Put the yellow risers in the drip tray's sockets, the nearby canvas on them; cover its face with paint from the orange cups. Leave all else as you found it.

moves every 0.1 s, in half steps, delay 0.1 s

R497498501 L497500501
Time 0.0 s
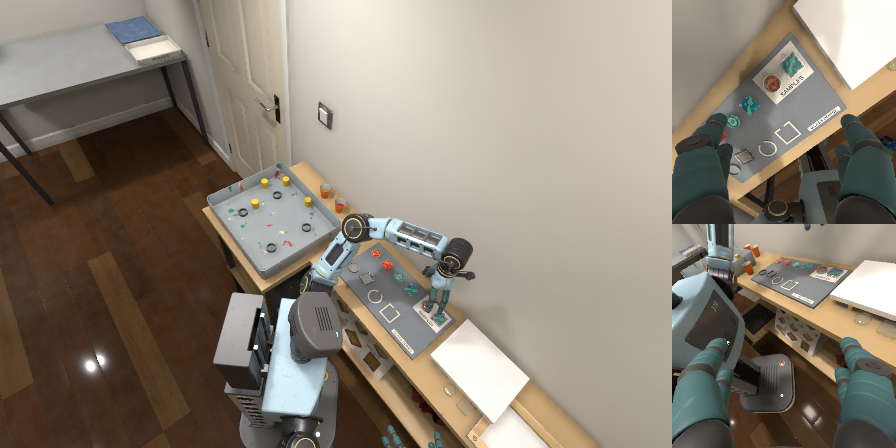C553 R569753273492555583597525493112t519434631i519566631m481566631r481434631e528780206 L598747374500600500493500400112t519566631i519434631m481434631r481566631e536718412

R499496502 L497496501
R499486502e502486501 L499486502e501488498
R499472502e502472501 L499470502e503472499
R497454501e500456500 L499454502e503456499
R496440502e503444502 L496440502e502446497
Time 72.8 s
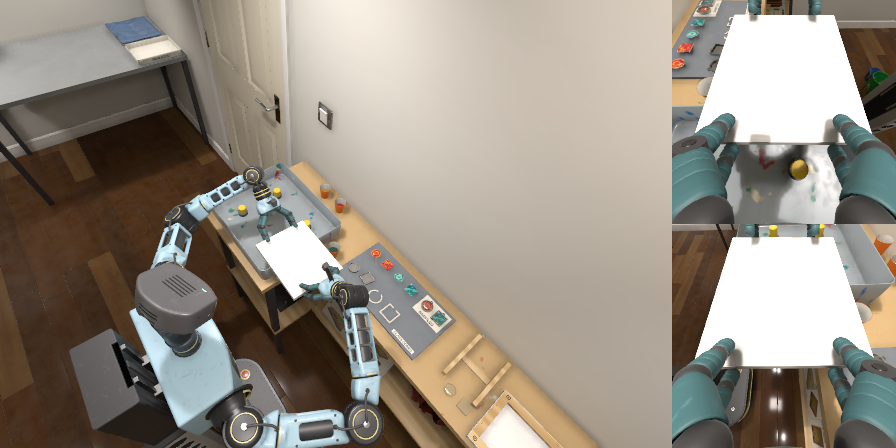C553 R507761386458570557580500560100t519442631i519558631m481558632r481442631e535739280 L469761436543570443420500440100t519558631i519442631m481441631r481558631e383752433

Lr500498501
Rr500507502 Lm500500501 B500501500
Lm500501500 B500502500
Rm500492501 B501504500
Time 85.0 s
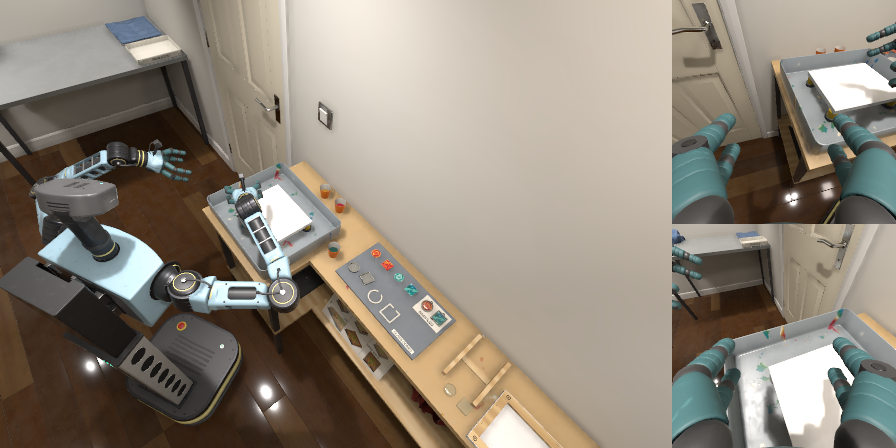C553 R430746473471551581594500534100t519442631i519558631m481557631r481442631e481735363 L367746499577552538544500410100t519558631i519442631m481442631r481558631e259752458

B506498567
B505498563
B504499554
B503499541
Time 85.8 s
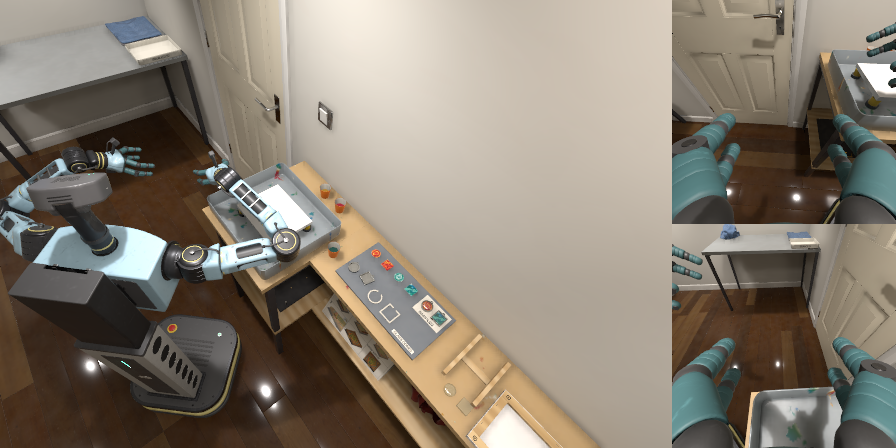C553 R399746494449551569581500559100t519442631i519558631m481557631r481442631e479735403 L331746501563551558567500426100t519558631i519442631m481442631r481558631e239752431

hold
hold
hold
hold
R523498491498510499500t500502500i500498500m500498500r500502500
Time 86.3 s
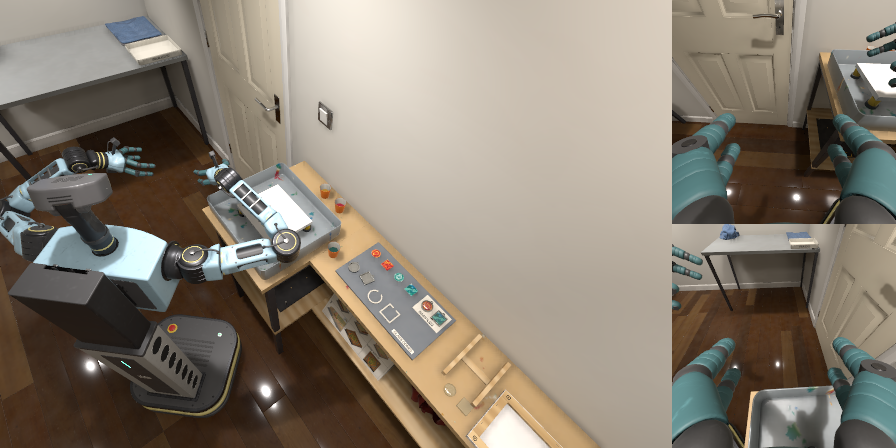C553 R399746494449551569581500559100t519442631i519558631m481557631r481442631e479735402 L331746501563552558567500426100t519558631i519442631m481442631r481558631e240752431

R550498482496524499500t500511500i500488500m500488500r500512500
R584498474494538501500t500511500
R607498468493550500500t500511500i500488500m500488500r500512500
R622498463490556501500t500511500i500489500m500489500r500511500
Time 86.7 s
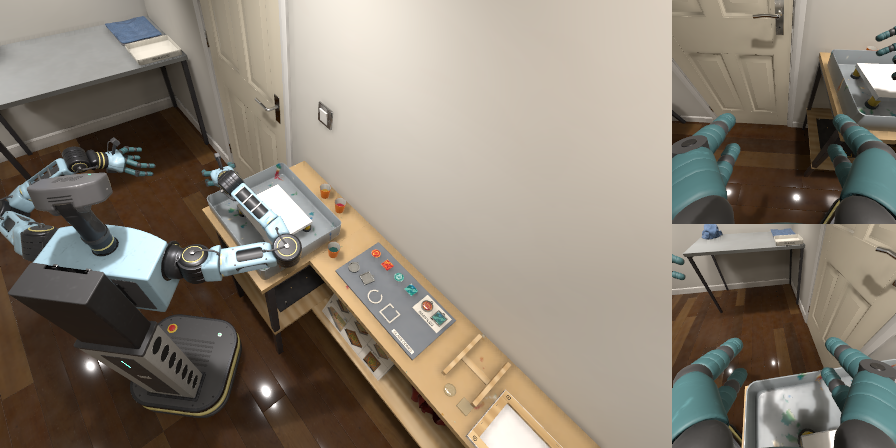C553 R408746492459553574588501548081t519451631i519549631m481548631r481452631e480734397 L331746501564551558567500426100t519558631i519442631m481442631r481558631e240752431

R629498460490560501500t500503500i500495500m500495500r500505500
R631498461488562500500t500513499i500480498m500480498r500520498
R633498461488562500500t500501500i500499500m500499500r500501500
R635498462488564500500t500513499i500481498m500481498r500519498
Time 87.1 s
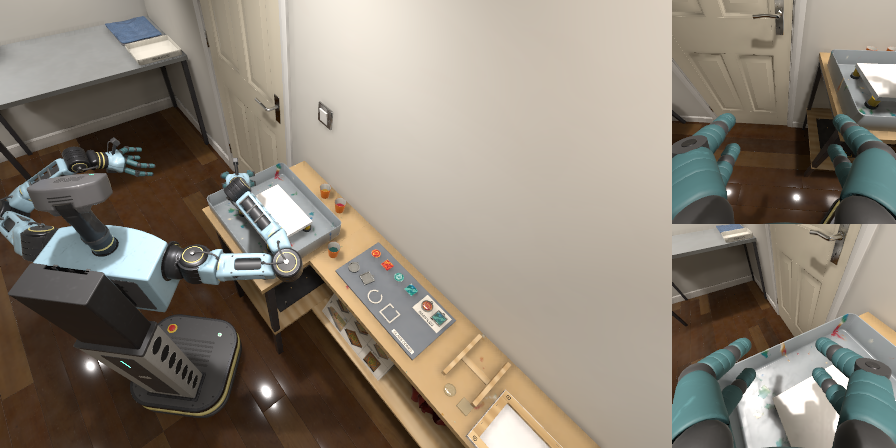C553 R428746486483557580598504518059t519462631i519536631m481536631r481464631e482733384 L332746501564551558567500426100t519558631i519442631m481442631r481558631e240752431

R635498462488564500500t500499500i500504500m500504500r500496500
R635498462489564498500
R635498462489564498500
R635498462488564500500
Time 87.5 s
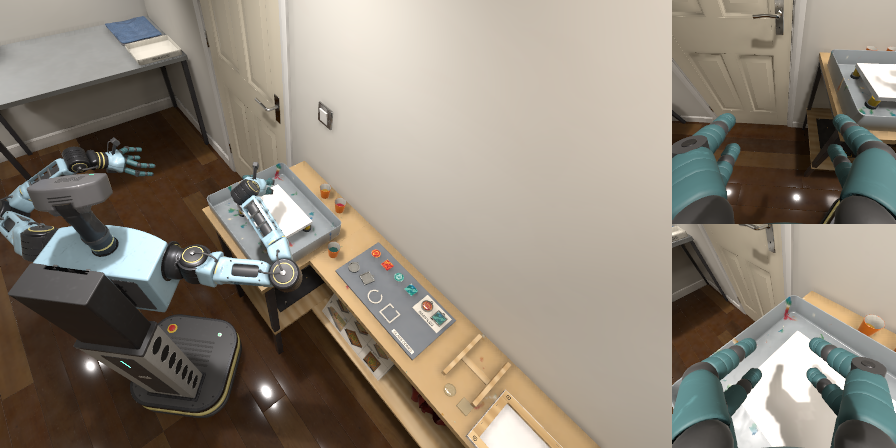C553 R447746481507561579599504488053t519464631i519533631m481533631r481467631e481732374 L332746501564552558567500426100t519558631i519442631m481442631r481558631e240752431

R635498462488564500500e499502487
R631498464488562500500e501504496
R626500465489560498500e501504503
R602508472491548499500
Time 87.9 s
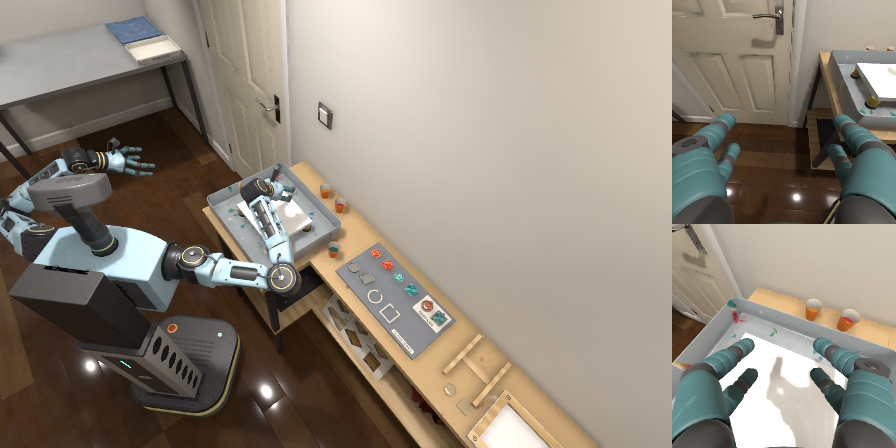C553 R471746475534566567588503452059t519462631i519538631m481537631r481463631e481732370 L332746501563552558567500426100t519558631i519442631m481442631r481558631e240752431

R575516477494536498500
R545514486496522499500
R522508493498512499500
hold
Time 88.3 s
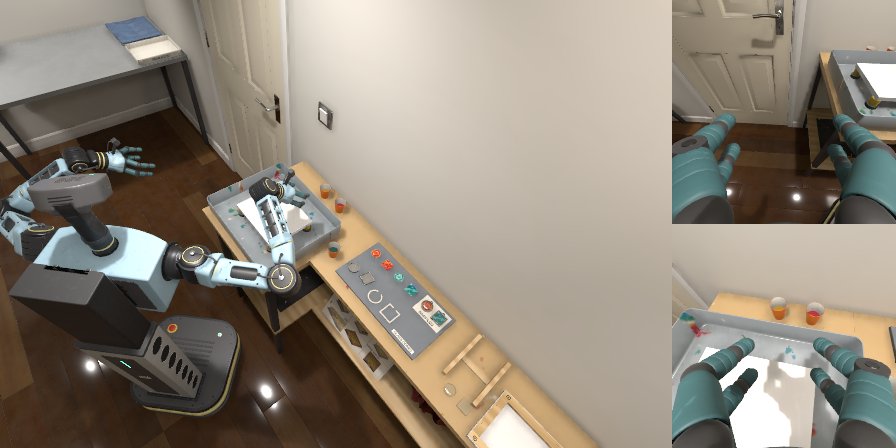C553 R484748471546568557577501437059t519462631i519538631m481537631r481463631e481732370 L332746501563552558567500426100t519558631i519442631m481442631r481558631e240752431

R501500498
hold
hold
R513500520499504502500
R529498543499506502500
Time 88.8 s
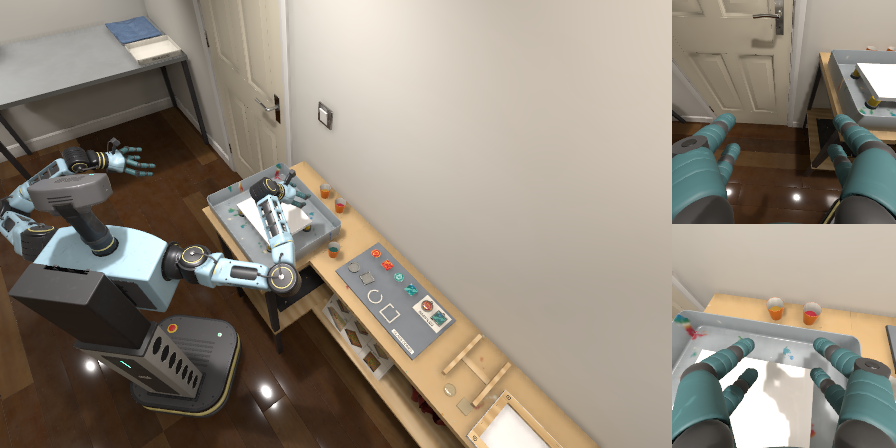C553 R484749471547568556576500435059t519462631i519538631m481537631r481463631e481732370 L332746501563552558567500426100t519558631i519442631m481442631r481558631e240752431

R547498574496510502500
R562498596495512504500
R572498609494514506500
R575500616495514504500
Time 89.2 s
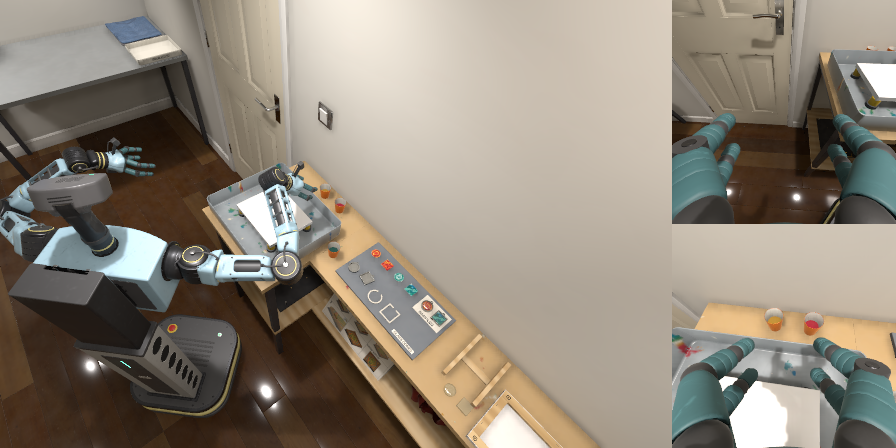C553 R492748483548571552573500432059t519462631i519538631m481537631r481463631e482733381 L332746501563552558567500426100t519558631i519442631m481442631r481558631e240752431

R576506617495514504500
R575514616495516504500e468502629 Le502502501
R570536608496514502500
R562560598496514502500
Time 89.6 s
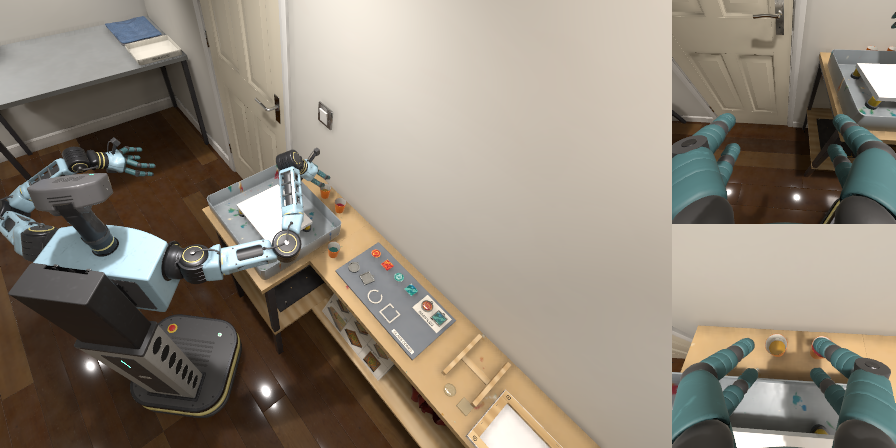C553 R504750501549574545567500426059t519462631i519538631m481537631r481463631e479734402 L332746501563552558567500426100t519558631i519442631m481442631r481558631e240752431

R549588575
R534604551500506500500
R520602528501504498500
R510586511
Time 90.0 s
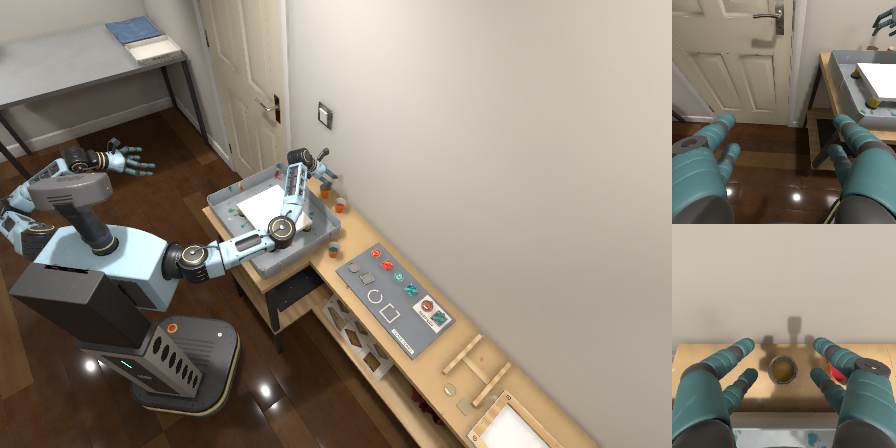C553 R512764513550576541563500423059t519462631i519538631m481537631r481463631e473736416 L332746501563552558567500426100t519558631i519442631m481442631r481558631e240752431

R503556502
hold
hold
hold
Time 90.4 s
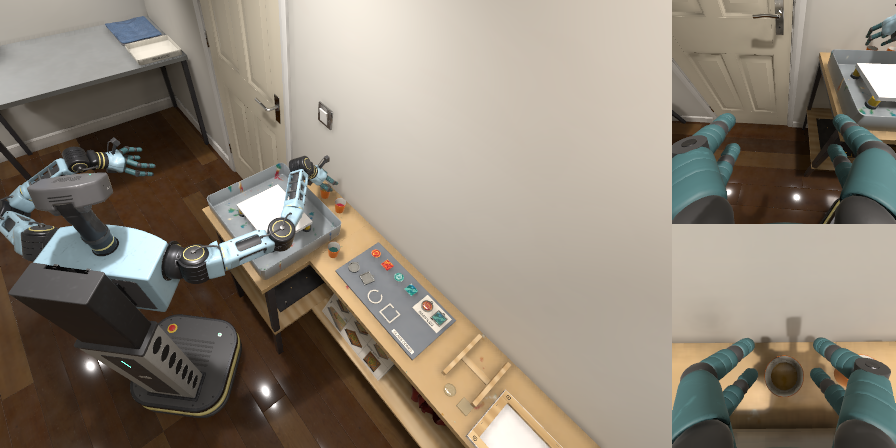C553 R513773515551575541563500422059t519462631i519538631m481537631r481463631e473739416 L332746501563552558567500426100t519558631i519442631m481442631r481558631e240752431

hold
hold
R499512497
R499524497
R499534497
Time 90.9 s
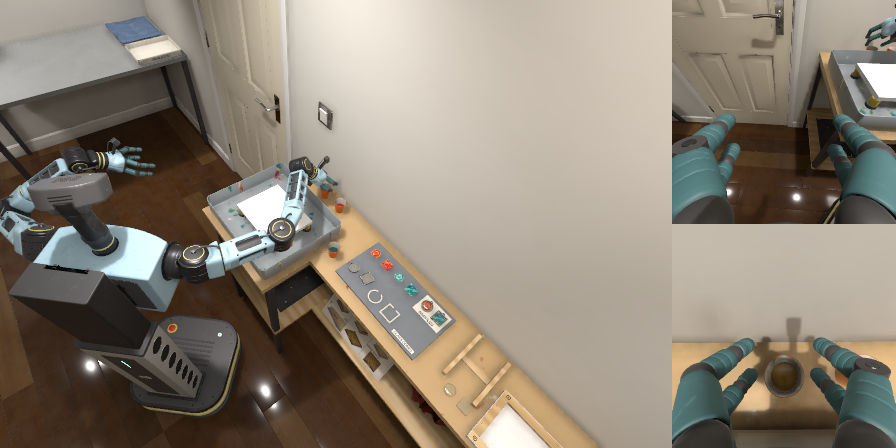C553 R513774514551575541563500422059t519462631i519538631m481537631r481463631e473740416 L332746501563552558567500426100t519558631i519442631m481442631r481558631e240752431

R498536499
R498536499
R497534498t500506500i500494500m500494500r500506500
R498524496t500502500i500497500m500497500r500503500
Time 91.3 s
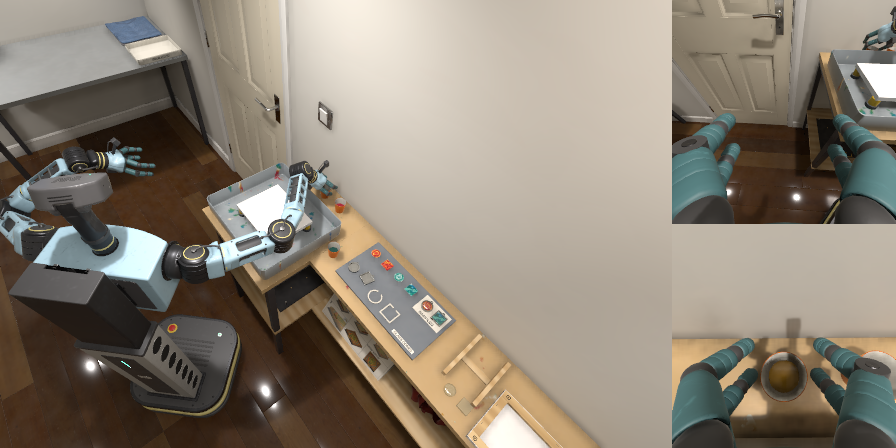C553 R513780515551575541563500422059t519462631i519538631m481537631r481463631e473741416 L332746501563552558567500426100t519558631i519442631m481442631r481558631e240752431

Rt500506499i500490499m500490499r500510499
R499504497t500505500i500495500m500495500r500505500
Ri500495500m500495500r500505500
Rt500505501i500496501m500496501r500504501
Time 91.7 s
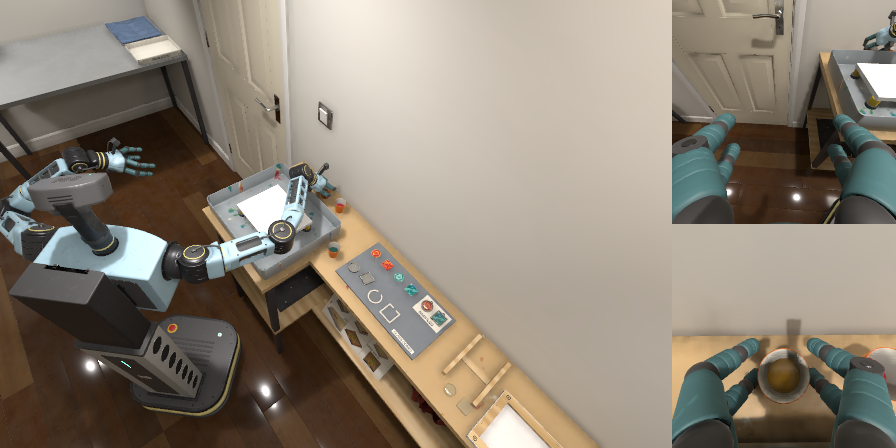C553 R513782514551575541563500422047t519468631i519531630m481530630r481469630e473742416 L332746501563552558567500426100t519558631i519442631m481442631r481558631e240752431

Rt500502500i500496500m500496500r500504500
Rt500506499i500489498m500489498r500511498
R498494499t500510497i500483495m500482495r500518495
R498474499m500482495r500518495
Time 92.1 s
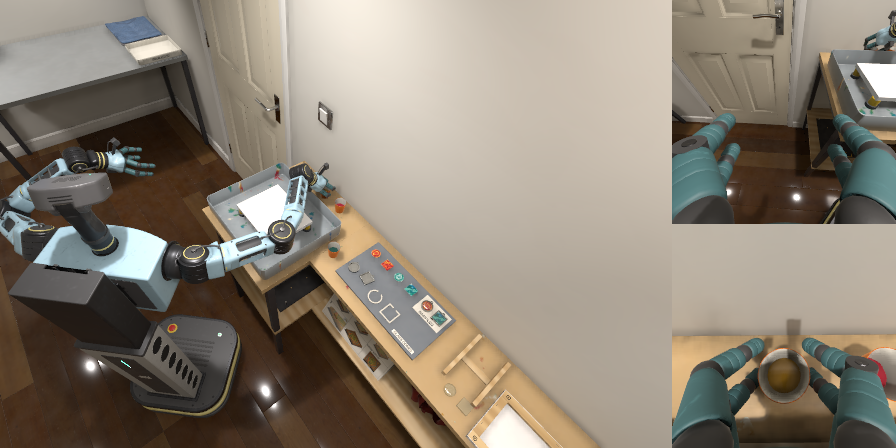C553 R513782514551575541563500422034t519474631i519524630m481528631r481472631e473743416 L332746501563552558567500426100t519558631i519442631m481442631r481558631e240752431

R498448496t500497501i500506502m500499500r500501500
R496414492501500503500
R490392482504498505500r500501501
R478394457510494514500r500503500
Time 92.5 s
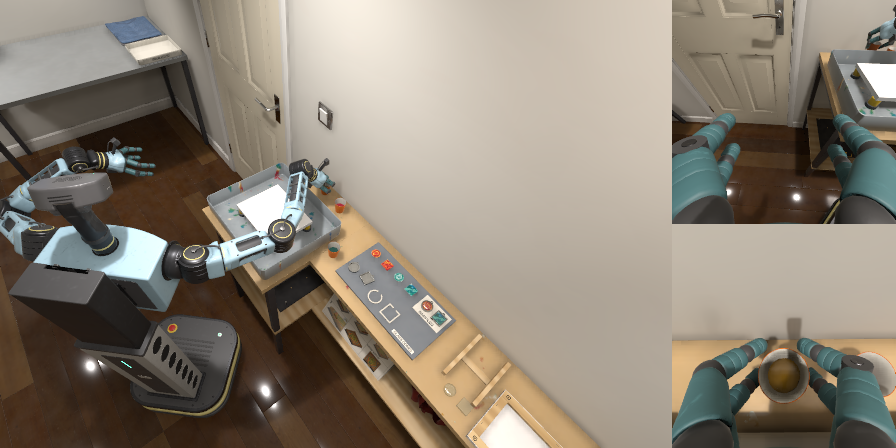C553 R513774514551576541563500422033t519474631i519523631m481529631r481471631e473741416 L332746501563552558567500426100t519558631i519442631m481442631r481558631e240752431

R465408429516490523500m500497500
R457438402521488533500i500501500r500504500
R447464384524484540500
R441484375526484544500m500496500r500505500
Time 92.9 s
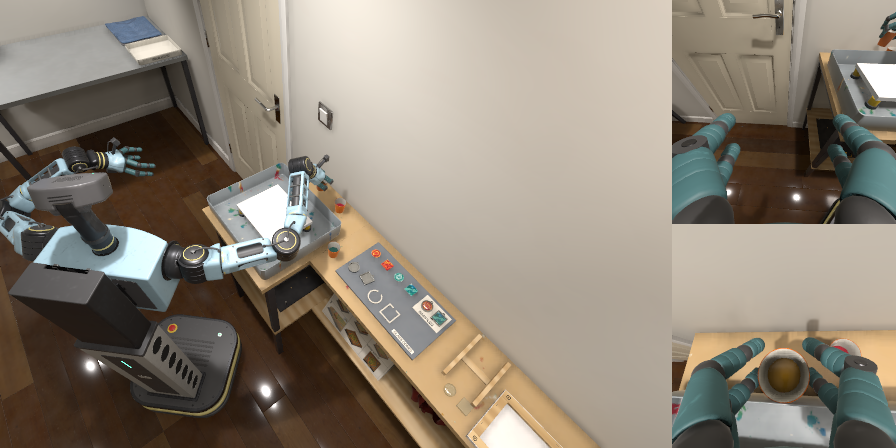C553 R508761504539577551566515426038t519473631i519527631m481529631r481471632e478737405 L332746501564552558567500426100t519558631i519442631m481442631r481558631e240752431

R436494372528482545500r500505499
R434498371530482546500m500495500e494466319
R434500371530482546500e475468326
R436500375529484547500m500494499r500505499e461478338
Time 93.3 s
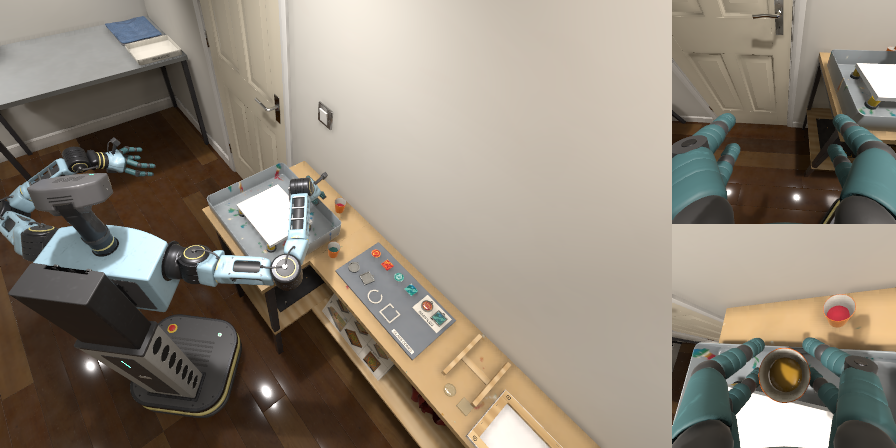C553 R498759485517574565566541437038t519473631i519527631m481529632r481472632e482732377 L332746501564552558567500426100t519558631i519442631m481442631r481558631e240752431

R439502381527484546500
R449500399522486539500r500506499
R459500420518488531500m500494498r500506498
R474498449513492520500m500493498
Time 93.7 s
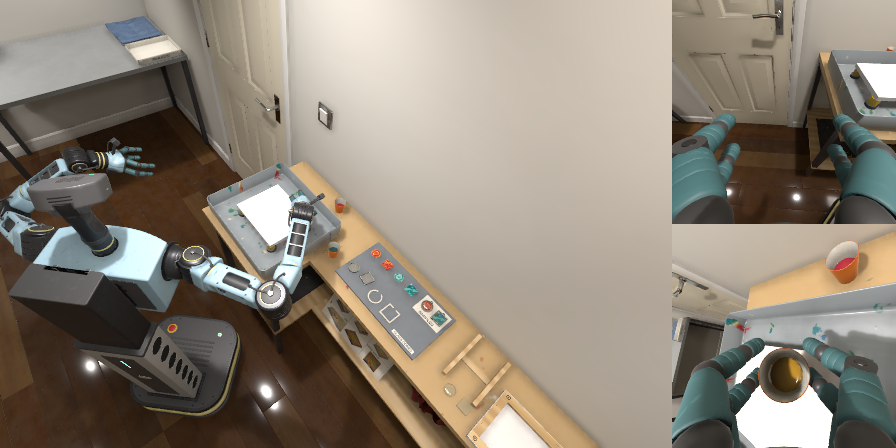C553 R488759467496565576559563449038t519473631i519527631m481529632r481472632e475729353 L332746501564552558567500426100t519558631i519442631m481442631r481558631e240752431

R485500471
Rr500506498
hold
Rm500493499r500507499
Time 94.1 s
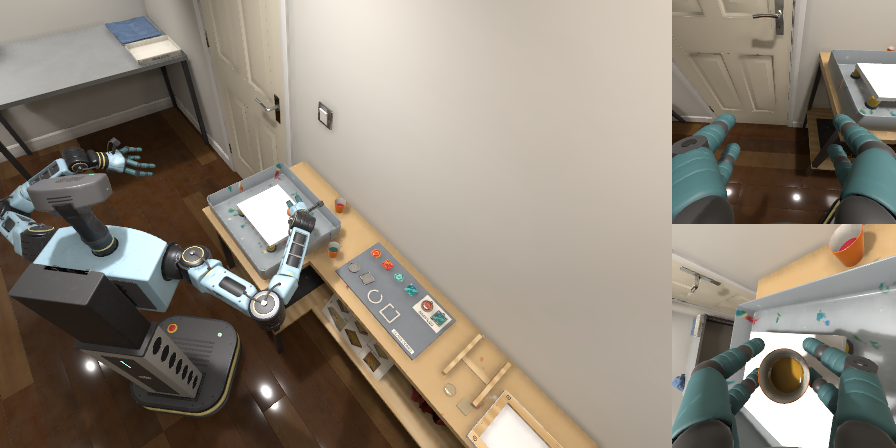C553 R486760463490561578556569454038t519473631i519527631m481528631r481472631e471731346 L332746501563552558567500426100t519558631i519442631m481442631r481558631e240752431

Rr500507499
Rm500492499r500508499
R498498499m500492498
hold
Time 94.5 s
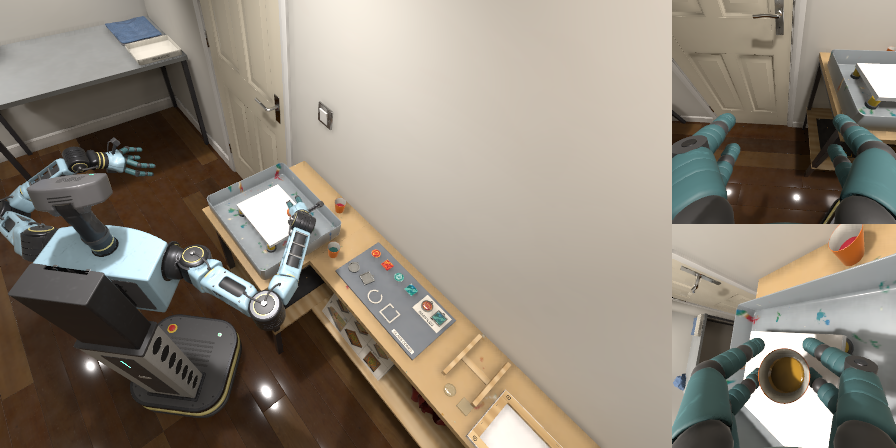C553 R486760463489561578556569454038t519473631i519527631m481528631r481472631e471731346 L332746501563552558567500426100t519558631i519442631m481442631r481558631e240752431

hold
Rm500492498
R499500497504500505500m500491498r500509498
R502502497508502517500
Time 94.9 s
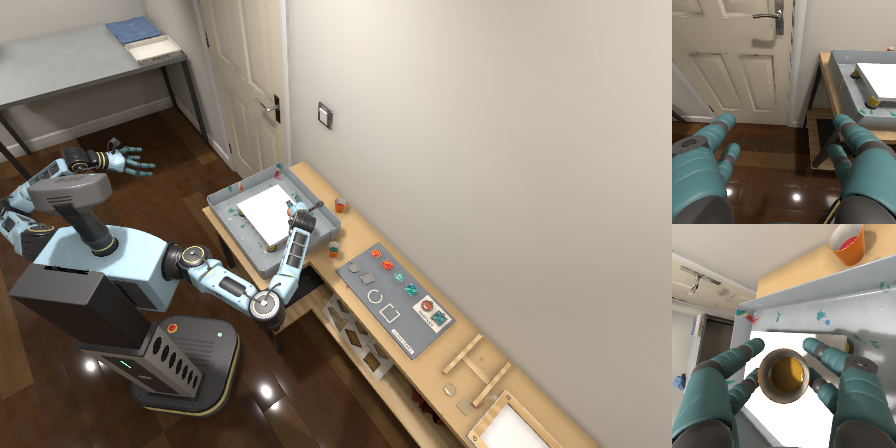C553 R486760463489561578556569454038t519473631i519527631m481528631r481472631e471731346 L332746501563552558567500426100t519558631i519442631m481442631r481558631e240752431

R505504496515502529500
R506504494519500536500
R507504493521500540500
R507506493520500539500r500510499
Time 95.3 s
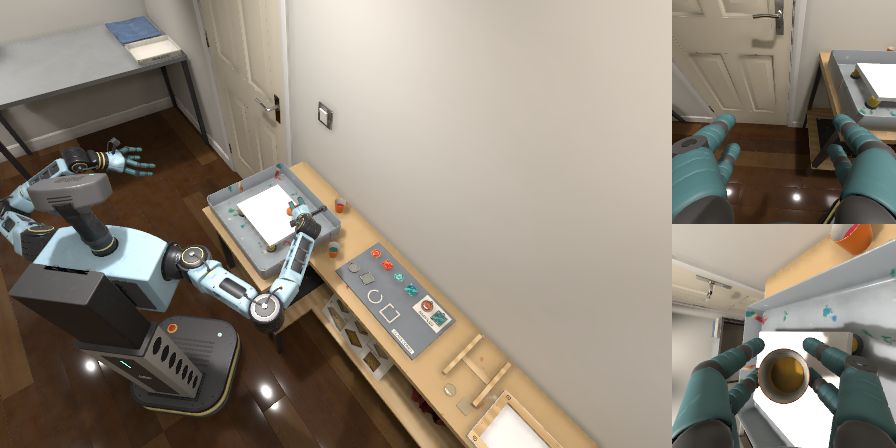C553 R486760463483555582547578458038t519473631i519527631m481528631r481472631e471734345 L332746501563552558567500426100t519558631i519442631m481442631r481558631e240752431

R506504494519500536500
R505502496515500532500r500510498
R500498500514500526500m500490499
R492498509510500521500
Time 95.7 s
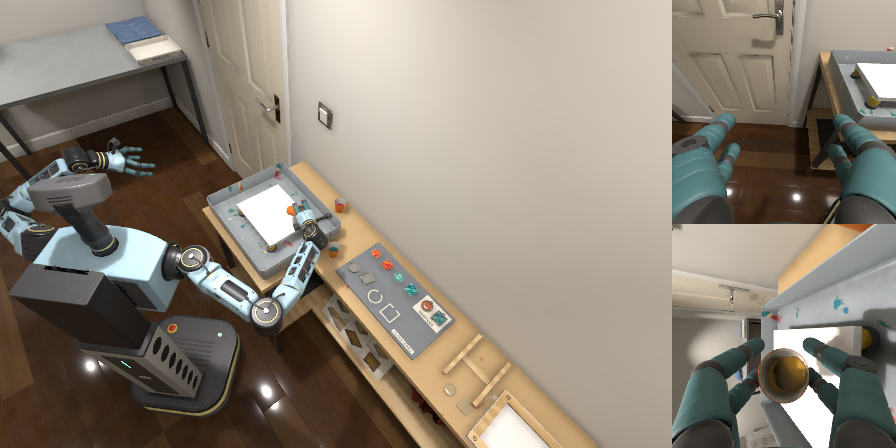C553 R487761462472540587528590468038t519473631i519527631m481528631r481472632e470739345 L332746501563552558567500426100t519558631i519442631m481442631r481558631e240752431

R481498521509500515500
R470498535507500514500m500489498r500510498
R461498544507500512500
R457496551505500511500
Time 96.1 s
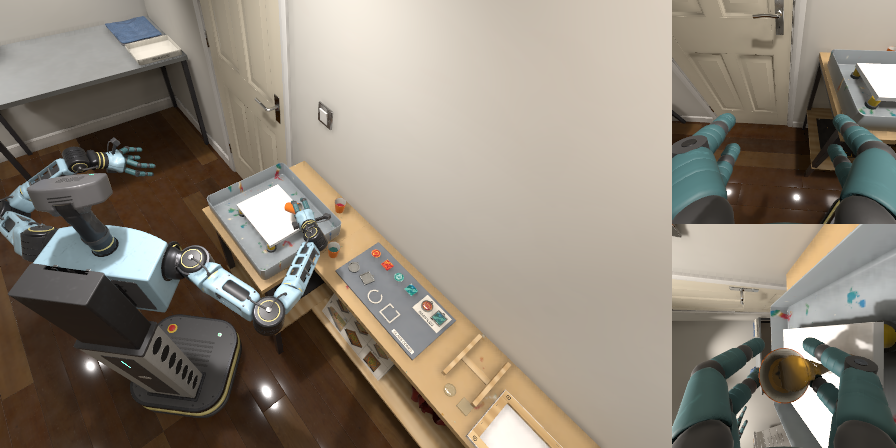C553 R484761466468533589519594472038t519473631i519527631m481528632r481473631e471742346 L332746501563552558567500426100t519558631i519442631m481442631r481558631e240752431

R454498551504500508500m500489497
R453498553r500510497
R453498553504500505500m500488497
R453498553
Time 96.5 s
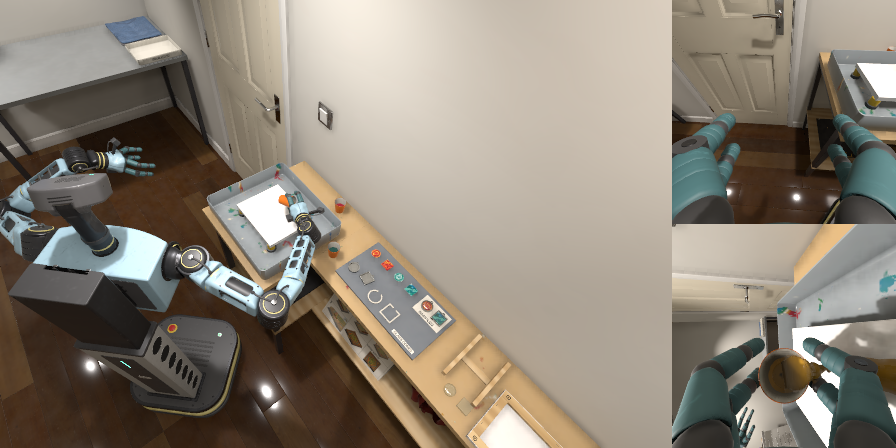C553 R478760474467529590515595474038t519473631i519527631m481528631r481472631e474741351 L332746501563552558567500426100t519558631i519442631m481442631r481558631e240752431

R452498552504500505500
R453498553503500507500
R453498553r500511498
R453498553501502506500m500488497
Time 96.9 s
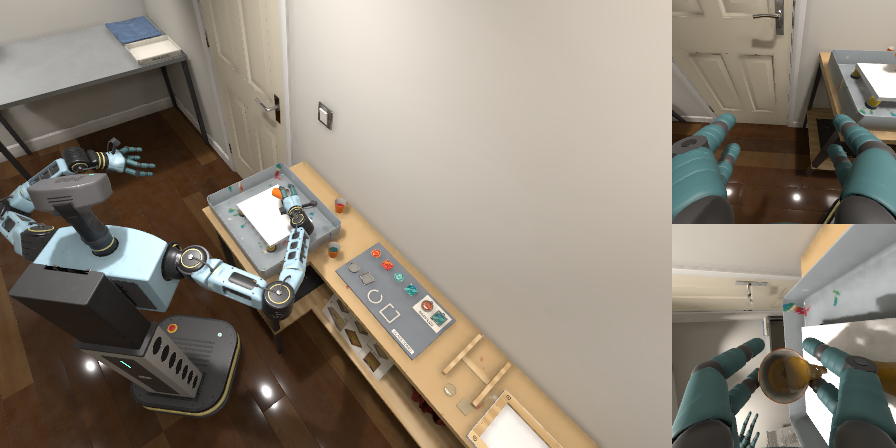C553 R470760483466527590512596476038t519473631i519527631m481528631r481472631e477740357 L332746501563552558567500426100t519558631i519442631m481442631r481558631e240752431

R453498553502502504500
R453498553504502505500
R453498553504500505500
R453498553504500505500r500512497
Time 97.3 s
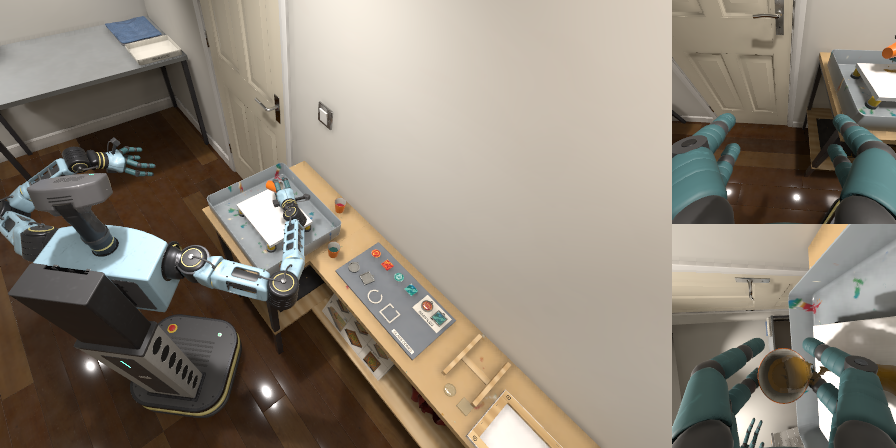C553 R463760492466525591510597477038t519473631i519527631m481527631r481472631e479738365 L332746501563552558567500426100t519558631i519442631m481442631r481558631e240752431

R455498554504500505500
R456498552504500505500
R460498553504500505500r500513497
R475498553503500507500
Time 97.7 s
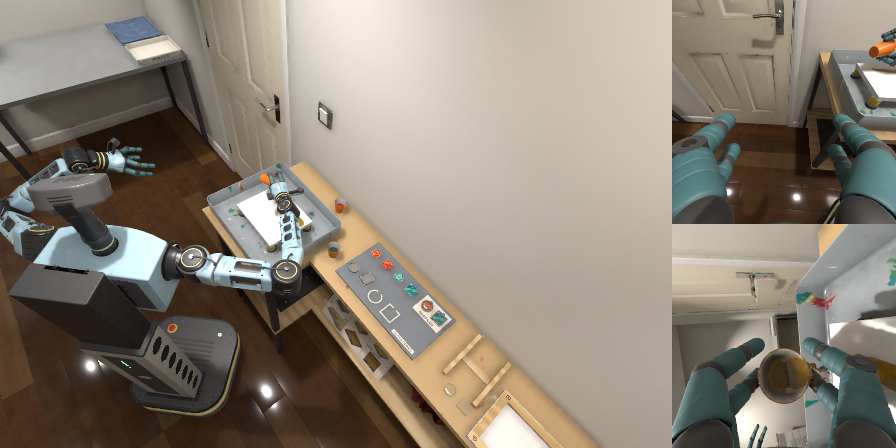C553 R456760501465522591507598479038t519473631i519527631m481527631r481472631e481737374 L332746501563552558567500426100t519558631i519442631m481442631r481558631e240752431

R495498552
R521500545501502506500
R539498528504502505500m500488497
R549498499504500505500
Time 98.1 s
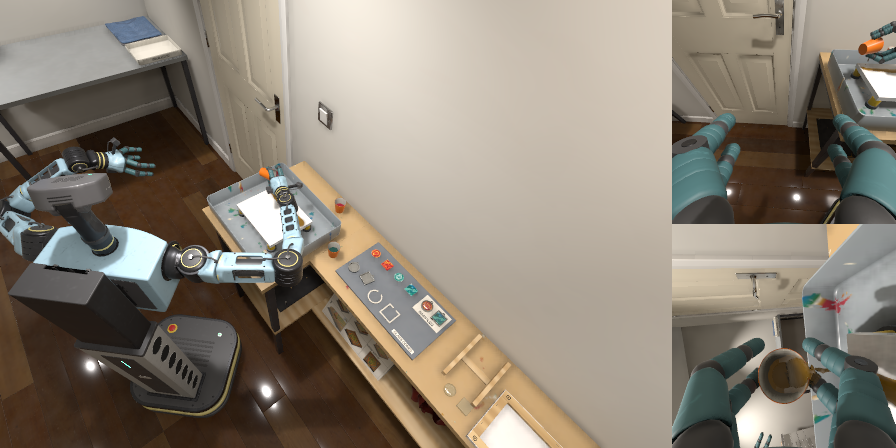C553 R456760509464520591504598480038t519473631i519527631m481527631r481472631e482736383 L332746501563552558567500426100t519558631i519442631m481442631r481558631e240752431

R551496469506500506500
R551496452504500508500r500514497
R549496444
R547498443503500507500
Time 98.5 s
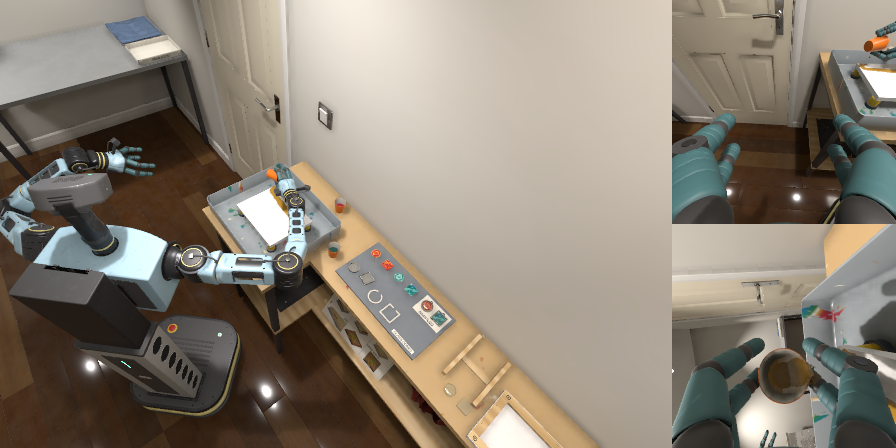C553 R464760505463517592500598482038t519473631i519527631m481527631r481472631e482737381 L332746501563552558567500426100t519558631i519442631m481442631r481558631e240752431

R546498441503500507500e492512447
R546498441503500507500e492516450
R546498441504500508500
R547498440506500509500r500514497
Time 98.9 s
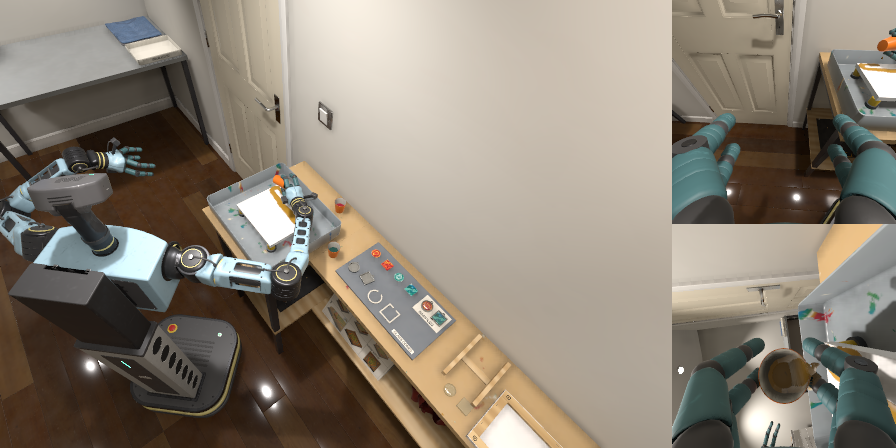C553 R471760498463514592497599483038t519473631i519527631m481527631r481473631e481738372 L332746501563552558567500426100t519558631i519442631m481442631r481558631e240752431

R548498441507500512500
R548498441507500512500
R548498441507500512500
R547498440507500512500
